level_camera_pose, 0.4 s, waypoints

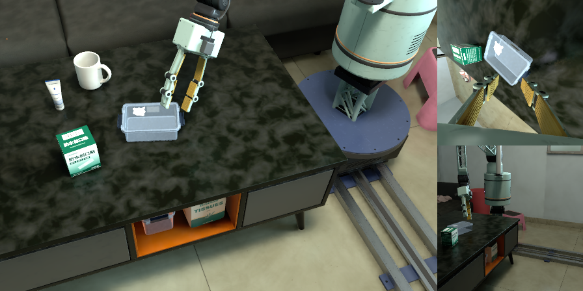R -76 1001 1031, -30 81 -51, 75 53 40, 69. Base. Camera 1117, 4 76 65, 100 -5 0
R481750508470581449575553540069 B500500500

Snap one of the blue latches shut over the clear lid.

R485751509458573446581557514057
